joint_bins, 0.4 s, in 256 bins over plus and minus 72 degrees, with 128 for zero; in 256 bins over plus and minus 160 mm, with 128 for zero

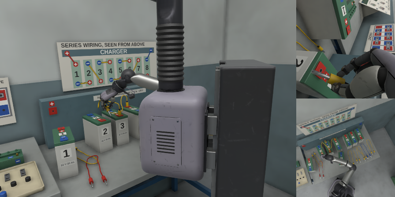R joints 141 102 56 114 -98 -62 -36, 462 -389 234, 34 -38 -86, 75 66 0, 4, tips 13 26 104, 16 48 105, 6 38 53, -8 35 48. Torso joints 704. Base. Camera -59 497 503, 31 -92 -22, -95 -31 -4

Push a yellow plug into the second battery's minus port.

118 107 112 104 102 186 129 0 128 128 128 128 128 128 128 128 128 128 129 127 128 128 128 128
